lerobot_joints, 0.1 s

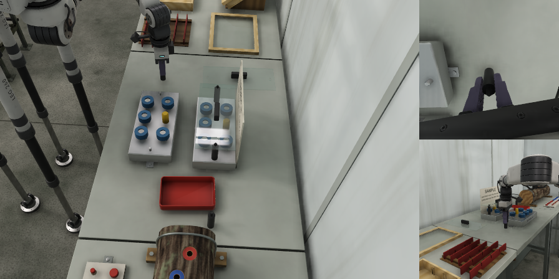R joints -103 99 94 138 87 81 117, 507 184 62, 0 0 -100, -49 87 0, 19. Torso joints 629. Base. Camera 988 -749 968, -18 60 -78, 94 34 4
{"j1.pos": -103.0, "j2.pos": 98.8, "j3.pos": 94.2, "j4.pos": 137.9, "j5.pos": 87.1, "j6.pos": 80.7, "j7.pos": 116.6, "grip.pos": 17, "t1.pos": 628.7, "forward.pos": 0.0, "left.pos": 0.0, "turn_left.pos": 0.0}

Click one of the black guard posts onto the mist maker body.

{"j1.pos": -98.4, "j2.pos": 100.5, "j3.pos": 90.3, "j4.pos": 138.9, "j5.pos": 83.1, "j6.pos": 82.0, "j7.pos": 111.1, "grip.pos": 0, "t1.pos": 628.7, "forward.pos": 0.1, "left.pos": -0.1, "turn_left.pos": 0.0}
